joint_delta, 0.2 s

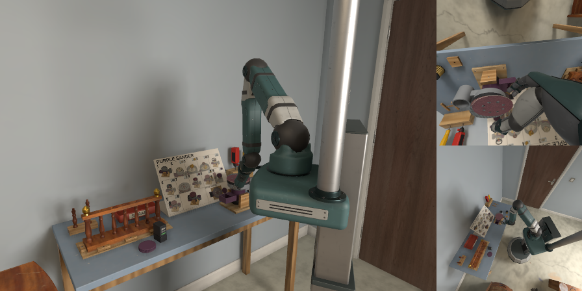R joints 51 47 137 -50 -145, 329 -383 202, 31 -93 -20, 34 30 -89, 73, tips 15 3 124, 21 91 126, 4 92 125. Torso joints 819. Base. Camera -46 893 684, 35 -91 -23, -93 -37 0

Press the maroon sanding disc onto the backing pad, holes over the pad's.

R494463501534675503t500498500i500501500m500501500 B500500500
